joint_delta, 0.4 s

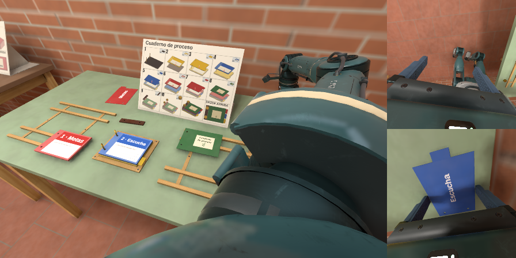R joints 96 99 -119 41 -81 75 105, 125 -809 14, -13 -5 -99, 30 -95 1, 110. L joints -9 121 42 120 -48 98 -133, 303 285 322, 0 0 -100, 0 -100 0, 110. Torso joints 353. Base. Head -54 43. Camera 78 -66 467, 43 -59 -68, -81 -59 0

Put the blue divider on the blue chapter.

R529514473467581491439495 L500501500499501500500500 B500500500
